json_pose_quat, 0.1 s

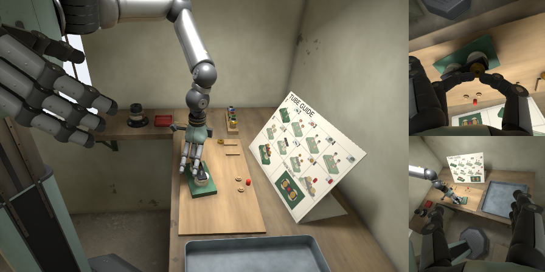R 439 -47 572, 35 71 -61, 82 -55 -17, 126, tips 0 -75 145, 23 74 147, 0 74 147, -23 74 147. L 328 417 97, 1 0 -100, -23 97 0, 6, tips 0 13 129, 23 -101 130, 0 -11 130, -23 -101 130. Base. Camera 707 -227 695, -40 73 -56, 87 49 3
{"right": {"position": [0.439, -0.047, 0.572], "rotation": [0.274, -0.808, -0.388, -0.349], "gripper": 0.126, "thumb": [0.000, -0.075, 0.145], "index": [0.023, 0.074, 0.147], "middle": [0.000, 0.074, 0.147], "ring": [-0.023, 0.074, 0.147]}, "left": {"position": [0.328, 0.417, 0.097], "rotation": [0.002, -0.116, 0.993, -0.002], "gripper": 0.006, "thumb": [0.000, 0.013, 0.129], "index": [0.023, -0.101, 0.130], "middle": [0.000, -0.011, 0.130], "ring": [-0.023, -0.101, 0.130]}, "base": [0.000, 0.000, 0.000]}

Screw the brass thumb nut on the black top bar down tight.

{"right": {"position": [0.439, -0.046, 0.572]}, "left": {"position": [0.328, 0.417, 0.096], "rotation": [-0.001, -0.353, 0.936, -0.004], "thumb": [0.000, 0.013, 0.130], "index": [0.023, -0.103, 0.129], "ring": [-0.023, -0.102, 0.130]}}
